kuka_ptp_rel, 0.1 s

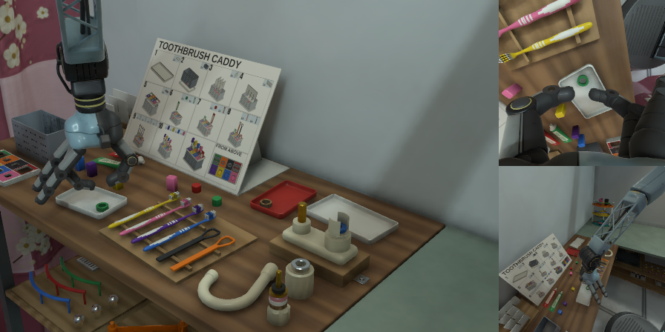R joints 30 53 59 129 106 -46 82, 528 156 62, 1 0 -100, -100 0 -1, 22, tips 0 -24 158, 30 125 157, 0 22 160, -30 124 157. Torso joints 550. Camera 347 -1058 683, 36 83 -44, 92 -40 0

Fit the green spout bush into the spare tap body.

PTP_REL {A1 -0.31, A2 0.40, A3 -0.42, A4 -0.04, A5 -0.43, A6 0.22, A7 0.29}
GRIP(22.4)
